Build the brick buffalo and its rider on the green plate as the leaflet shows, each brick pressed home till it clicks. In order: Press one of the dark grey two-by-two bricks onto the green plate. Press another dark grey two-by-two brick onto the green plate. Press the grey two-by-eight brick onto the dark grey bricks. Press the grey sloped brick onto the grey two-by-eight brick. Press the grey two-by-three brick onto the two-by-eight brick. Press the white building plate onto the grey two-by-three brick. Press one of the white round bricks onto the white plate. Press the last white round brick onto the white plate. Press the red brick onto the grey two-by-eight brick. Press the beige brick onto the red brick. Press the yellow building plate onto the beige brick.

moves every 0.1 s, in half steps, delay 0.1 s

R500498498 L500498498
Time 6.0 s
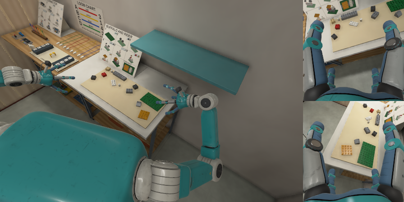C549 R526644381424550542564543564126t500427623i572500623m500572623r428500623e572665305 L388641409553557563585458467126t500573623i573500623m500427623r427500623e304596332

Li502500499r498500499
Li508500496r492500496
Li514500492r486500492
Li519500488r481500488
Li516500489r484500489
Li512500492r488500492
Li507500495r493500495
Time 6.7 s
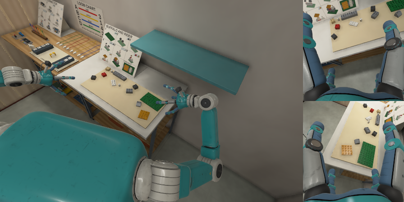C549 R526644381424550542564543564126t500427623i572500623m500572623r428500623e572665305 L388641409553557563585458467126t500573623i590500613m500427623r410500613e304596332

Li503500498r497500498
hold
B501500496
B504500486
B509500471
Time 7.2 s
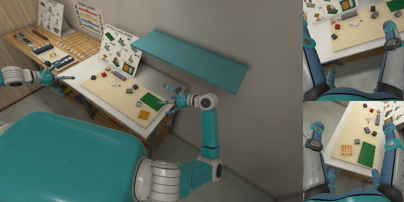C549 R526643381424550542564543564126t500427623i572500623m500572623r428500623e572665305 L388641409553557563585458466126t500573623i596500609m500427623r404500609e304596332

R502498500 L502498502 B513499456
B516498444
B518497435
R500498498 B520496432
L502498500 B522494433
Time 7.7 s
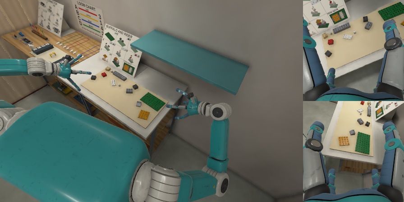C549 R542643372433550555574543552126t500427623i572500623m500572623r428500623e574665289 L411641424563557552577458452126t500573623i596500609m500427623r404500609e315596363

B522492437
R502498500 B521491443
B520489454
R500498500 B517487464
B513486474
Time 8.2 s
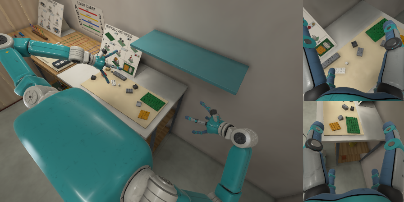C549 R564643353451550572586543529126t500427623i572500623m500572623r428500623e571665264 L453641440575557532561458432126t500573623i596500609m500427623r404500609e344596409

L496496499 B510485486
R496496501 L494496499 B506484495
R496496501
hold
R497496496
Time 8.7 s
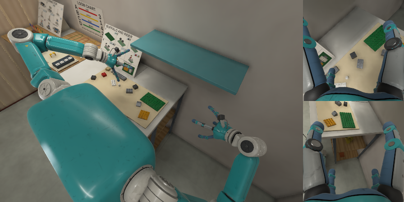C549 R570644349456550575587543523126t500427623i572500623m500572623r428500623e570665260 L465641444577557527556458428126t500573623i596500609m500427623r404500609e353596420

hold
hold
hold
hold
Lt500493500m500507500 B500500500
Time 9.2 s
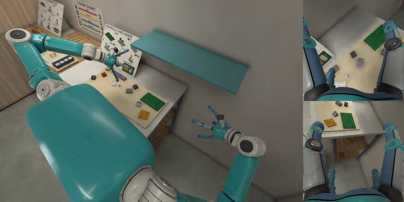C549 R569643349456550575587543523126t500427623i572500623m500572623r428500623e570665260 L464641443577557527556458428126t500573623i596500609m500427623r404500609e353596419

R501498494 Lt500488500m500512500
R501496471500506500500 L496496499t500488500m500512500
R506496450498512498500 L492498503499498504500t500490500m500511500
R511500431498516498500 L480506512495494517500t500493500m500511500
R512500417498518498500 L464514518491490530500t500495500m500511500
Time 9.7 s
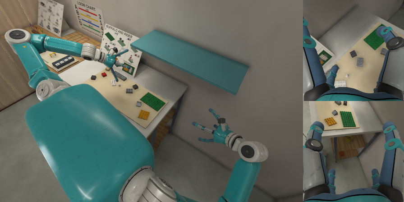C549 R570643345458550576588543520126t500427623i572500623m500572623r428500623e569665254 L464641443577558527556458428109t500561623i596500609m500439623r404500609e352596419

R513502411498518498500 L459520521490486538500t500495500m500511500
R514504413498518500500 L459524521492486540500t500495500m500511500
R514504413498518500500e453514437 L459524521496484537500t500493500m500511500
R514504413500518500500 L457526521498482537500t500492500m500512500
R514504413500520500500 L451530524502480536500t500492500m500512500
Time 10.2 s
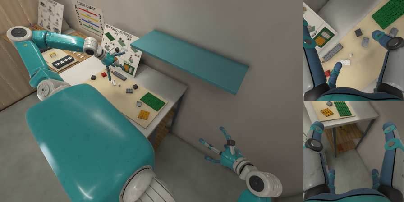C549 R575644320474552581591542502126t500427623i572500623m500572623r428500623e559667235 L453648449550581530576475439082t500551624i596500609m500456624r404500609e356594421

R514506413500520500500 L448534529504478534500t500492500m500505500
R514506415502518500500 L439540533507476529500t500493500m500505500
R512506417504518501500 L429548536508474525500t500489500
R511506431502514502500 L421552539507476517500t500493499m500513497
R508506450502510500500 L418554542501478508500t500497500m500501500e463536486
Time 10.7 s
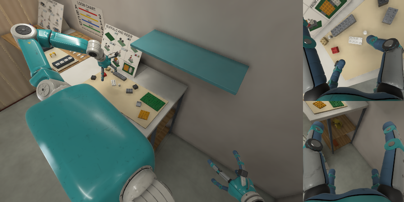C549 R579646297489550586590542487126t500427623i572500623m500572623r428500623e543670221 L437659457517590540590502457060t500539624i596500609m500466624r404500609e359592422

R504504475 L416556544492480499500t500494498m500507498e456546479
R501500492500502500500 L420554546485480492500t500498500m500495501e458548477
L418556544475480494500e471536483
L424554543465482496500e496510499
L432550540460484503500
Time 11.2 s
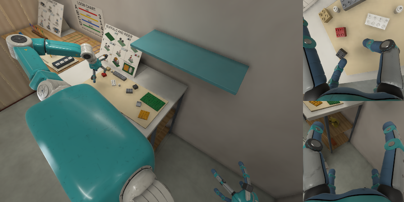C549 R580647290493550587589543483126t500427623i572500623m500572623r428500623e539671219 L414674469510594533597499475050t500532623i596500609m500470623r404500609e349602418

L439546535461486507500m500499500
L446538531467486510500
L456530530478488512500
L477518518487494508500
L492508503
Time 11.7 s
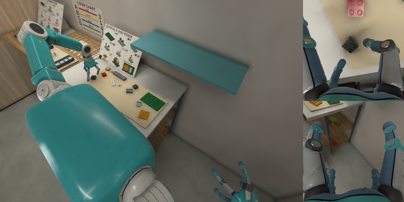C549 R580647290493550586589543482126t500427623i572500623m500572623r428500623e539671219 L399686477502600504599498488052t500533623i596500609m500467623r404500609e367589427

hold
hold
L502498500
L500498500500498500500
hold
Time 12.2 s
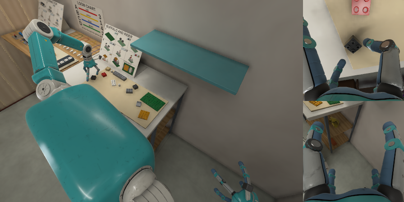C549 R580647290493550586589543483126t500427623i572500623m500572623r428500623e539671219 L397688478500600500599500490053t500533623i596500609m500467623r404500609e370589428

hold
hold
hold
hold
R500496500 L500496498
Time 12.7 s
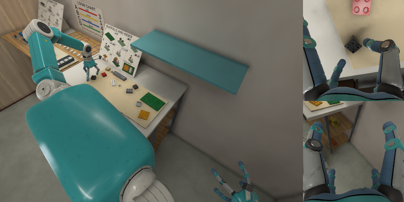C549 R580647290493550586589543483126t500427623i572500623m500572623r428500623e539671219 L397688478500600500600500490053t500533623i596500609m500467623r404500609e370589428

hold
hold
hold
L496512499498500500500e522496509
L494524499e535498516
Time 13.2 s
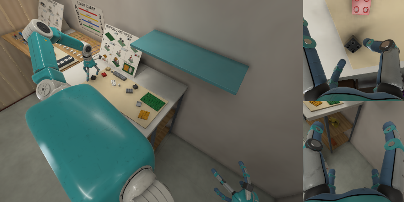C549 R580647290493550586589543483126t500427623i572500623m500572623r428500623e539671219 L397688478500600500600500490053t500533623i596500609m500467623r404500609e370588428

L496518501498500502500
hold
R498498498
hold
L500500500t500496500m500504500
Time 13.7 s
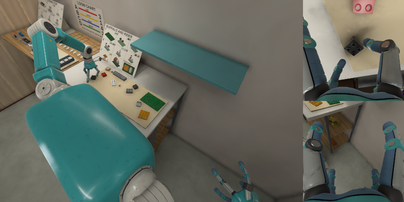C549 R580647290493550586589543483126t500427623i572500623m500572623r428500623e539671219 L396691478499600498600501490053t500533623i596500609m500467623r404500609e375588430

L500508500t500495500m500505500
L500516500t500495500m500505500
L500520500t500495500m500505500e531504513
L500518500t500495500m500505500e535500512
L500510500t500495500m500505500
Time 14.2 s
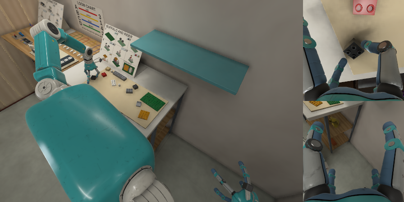C549 R580647290493550586589543483126t500427623i572500623m500572623r428500623e539671219 L396695478499600498600501491042t500527623i596500609m500472623r404500609e379589432

Lt500495500m500505500
Lt500495500m500505500
Lt500495500m500505500
Lt500495500m500505500
L500496498t500494497m500509496
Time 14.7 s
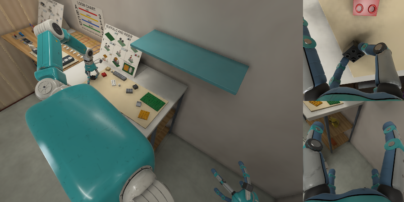C549 R580647290493550586589543483126t500427623i572500623m500572623r428500623e539671219 L396696478499600498600501490030t500521623i596500609m500478624r404500609e381589433

L498488498t500484491i498500502m500525486r502500502
L498480500t500475483i495500504m500536473r505500504
L500468500t500474482i493500505m500537472r507500505e497482492
L500460498t500474482i494500505m500537472r506500505
L500472498t500474483i495500504m500537473r505500504
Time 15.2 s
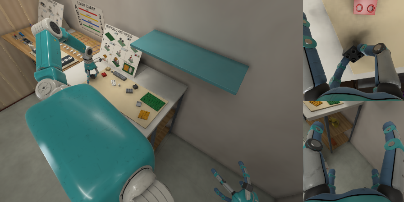C549 R580647290493550586589543483126t500427623i572500623m500572623r428500623e539671219 L396693478499600498600501491025t500518622i592500612m500480622r408500612e380586431

Li494500504r506500504
Lt500475484
L500498500
Li495500503r505500503
Li494500503r506500503
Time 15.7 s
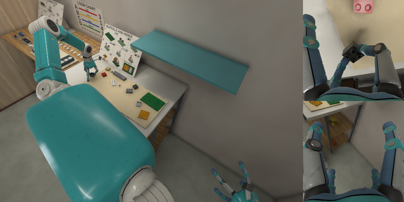C549 R580647290493550586589543483126t500427623i572500623m500572623r428500623e539671219 L396690478499600498600501490025t500518622i584500618m500480622r416500618e379585430

hold
Le486508498
Li496500502r504500502e479512497
L498484500e472508492
L500456500
